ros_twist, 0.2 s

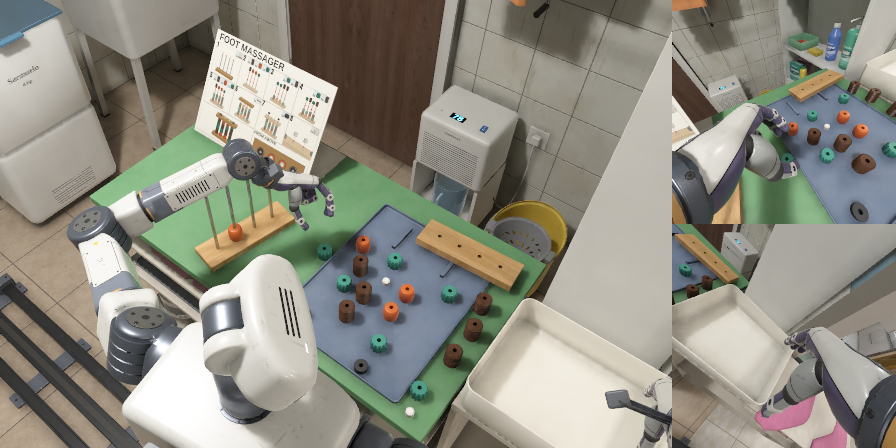R 354 -518 272, 0 0 -100, 100 0 0, 96, tips 15 -12 123, 21 106 124, 4 106 125, -13 107 122, -28 104 102. L 563 192 159, -19 -47 -86, -92 38 -1, 50, tips 15 -14 124, 24 -79 126, 6 -79 125, -10 -40 66, -21 -39 59. Base. Camera -203 -269 1186, 57 31 -76, 48 -88 0

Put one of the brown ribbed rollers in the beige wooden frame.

right_twist: {linear: {x: 0.000, y: 0.000, z: 0.000}, angular: {x: 0.00, y: 0.00, z: 0.00}}
right_gripper: {position: 0.096}
right_thumb: {thumb_x: 0.000, thumb_y: 0.000, thumb_z: 0.000}
right_index: {index_x: 0.000, index_y: 0.000, index_z: 0.000}
right_middle: {middle_x: 0.000, middle_y: 0.000, middle_z: 0.000}
right_ring: {ring_x: 0.000, ring_y: 0.000, ring_z: 0.000}
right_little: {little_x: 0.000, little_y: 0.000, little_z: 0.000}
left_twist: {linear: {x: 0.029, y: -0.206, z: -0.115}, angular: {x: 0.00, y: 0.00, z: 0.00}}
left_gripper: {position: 0.050}
left_thumb: {thumb_x: 0.000, thumb_y: 0.000, thumb_z: 0.000}
left_index: {index_x: 0.000, index_y: 0.000, index_z: 0.000}
left_middle: {middle_x: 0.000, middle_y: 0.000, middle_z: 0.000}
left_ring: {ring_x: 0.000, ring_y: 0.000, ring_z: 0.000}
left_little: {little_x: 0.000, little_y: 0.000, little_z: 0.000}
cmd_vel: {linear: {x: 0.000, y: 0.000}, angular: {z: 0.00}}
